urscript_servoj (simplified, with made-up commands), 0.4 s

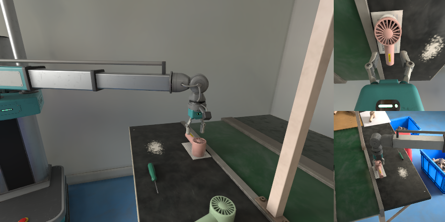R joints -50 263 267 0 -90 67, 699 773 829, 0 0 -100, -29 -96 0, 48. Torso joints 525. Camera 1156 355 1112, -81 50 -31, 52 85 1
servoj([-0.8722, 0.263, 0.267, -0.0012, -1.5715, 1.1674])
rq_move(81)
set_torso([0.525])

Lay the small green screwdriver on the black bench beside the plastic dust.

servoj([-0.8067, 0.240, 0.243, -0.0016, -1.5718, 1.0925])
rq_move(95)
